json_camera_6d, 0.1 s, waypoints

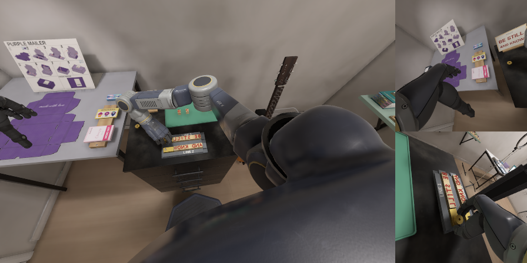R -165 37 658, 0 54 84, 84 46 -30, 31, tips 15 24 124, 24 69 126, 7 70 125, -10 40 66, -21 39 59. L -470 -11 365, 0 54 84, 51 72 -47, 96, tips 15 12 123, 21 -106 124, 4 -106 125, -13 -107 122, -28 -104 102. Base. Head -31 57. Camera 1443, 0 -54 -84
{"right": {"position": [-0.165, 0.037, 0.658], "rotation": [0.545, -0.703, 0.457, 0.838, 0.459, -0.295], "gripper": 0.031, "thumb": [0.015, 0.024, 0.124], "index": [0.024, 0.069, 0.126], "middle": [0.007, 0.070, 0.125], "ring": [-0.010, 0.040, 0.066], "little": [-0.021, 0.039, 0.059]}, "left": {"position": [-0.470, -0.011, 0.365], "rotation": [0.861, -0.427, 0.276, 0.509, 0.723, -0.467], "gripper": 0.096, "thumb": [0.015, 0.012, 0.123], "index": [0.021, -0.106, 0.124], "middle": [0.004, -0.106, 0.125], "ring": [-0.013, -0.107, 0.122], "little": [-0.028, -0.104, 0.102]}, "base": [0.000, 0.000, 0.000], "head": [-0.534, 0.996]}

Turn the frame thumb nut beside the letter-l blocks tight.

{"right": {"position": [-0.165, 0.036, 0.659], "rotation": [0.552, -0.699, 0.455, 0.834, 0.464, -0.299], "gripper": 0.030, "thumb": [0.015, 0.026, 0.124], "index": [0.024, 0.067, 0.126], "middle": [0.007, 0.067, 0.125], "ring": [-0.010, 0.040, 0.065], "little": [-0.021, 0.040, 0.058]}, "left": {"position": [-0.470, -0.011, 0.365], "rotation": [0.861, -0.427, 0.277, 0.509, 0.723, -0.466], "gripper": 0.096, "thumb": [0.015, 0.012, 0.123], "index": [0.021, -0.106, 0.124], "middle": [0.004, -0.106, 0.125], "ring": [-0.013, -0.107, 0.122], "little": [-0.028, -0.104, 0.102]}, "base": [0.000, 0.000, 0.000], "head": [-0.527, 0.993]}
